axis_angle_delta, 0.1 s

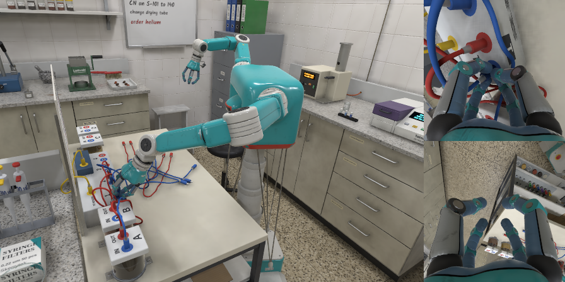R 330 -443 245, 29 0 -96, 1 100 0, 34, tips 0 -24 124, 24 0 123, 0 24 123, -24 0 123. L 575 442 84, 55 0 -83, -59 -70 -39, 3, tips 0 2 119, 13 0 121, 0 -15 121, -6 0 121. Base. Camera 366 1202 649, -10 -89 -44, -99 10 4

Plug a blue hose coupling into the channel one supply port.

right position: 0.0 0.0 0.0; gripper: 3.4; index: 0.0 0.0 0.0; middle: 0.0 0.0 0.0; ring: 0.0 0.0 0.0
left position: 0.0 0.0 0.2; rotation: 0.93 0.20 -0.32 0.1; gripper: 0.0; thumb: 0.0 -1.7 -1.6; index: -3.3 0.0 -2.8; middle: 0.0 3.3 -2.7; ring: 3.1 0.0 -3.1
base: 0.0 0.0 0.0
